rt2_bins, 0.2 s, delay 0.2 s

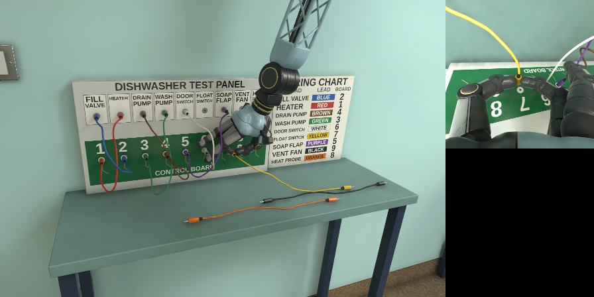R 777 -1 107, 47 13 -87, 20 95 24, 5, tips 0 -17 158, 30 94 176, 0 11 161, -30 102 174. Camera 117 626 450, 70 -62 -34, -65 -76 3

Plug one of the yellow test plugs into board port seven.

0 129 129 127 128 128 128 255 128 126 129 128 129 128 128 130 130 128 128 128
